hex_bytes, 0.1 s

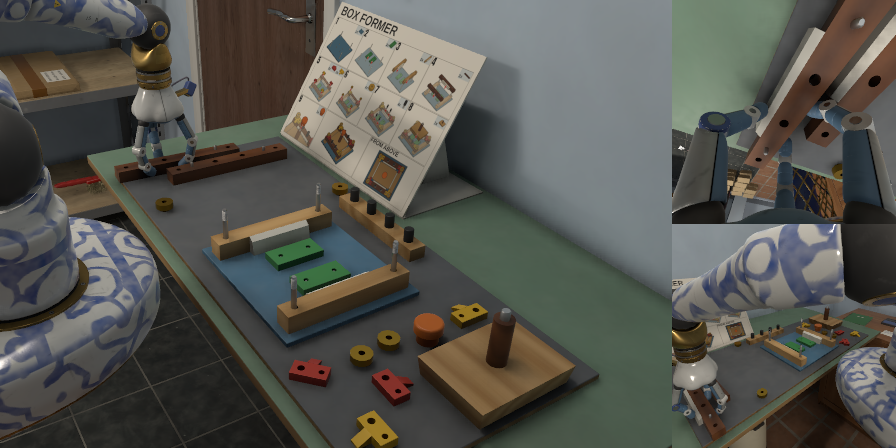R -304 580 1189, 1 100 0, 50 -1 -86, 50, tips 0 -29 147, 29 19 147, -30 19 147. Base. Camera 609, 2 51 86, 100 -3 0

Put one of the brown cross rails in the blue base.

80281E7748007FE81BC0A800800800800800800800800800800800800
